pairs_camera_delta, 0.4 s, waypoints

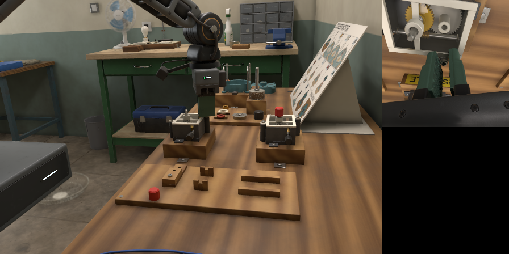R 37 -40 816, 6 95 30, -7 -30 95, 13. Base. Camera 308, -5 -95 -31

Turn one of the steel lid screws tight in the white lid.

position x=+0 y=+0 z=+0 rotation rx=-3.0 ry=-54.0 rz=-17.2 | base forward=+0 left=+0 turn_left=+0.0
